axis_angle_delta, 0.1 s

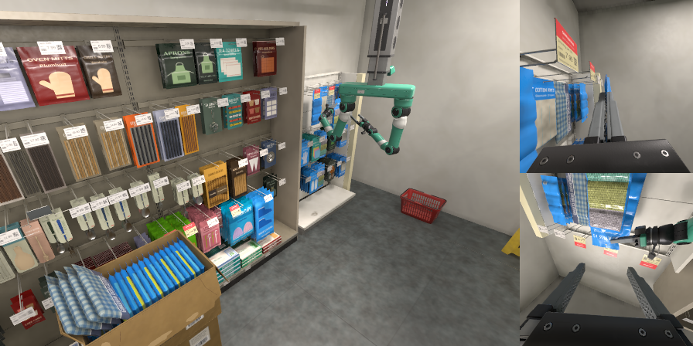R 249 186 1321, 51 78 36, -84 54 0, 80. L 359 414 1391, 90 -17 39, -19 -98 0, 2. Base. Camera -2214 -439 1940, 74 51 -44, 56 -83 -3

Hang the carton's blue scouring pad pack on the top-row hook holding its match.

right position: 0.0 0.0 0.0
left position: 0.4 4.7 -0.8; rotation: -0.05 -0.39 -0.92 3.8; gripper: 0.0
base: 0.0 0.0 0.0
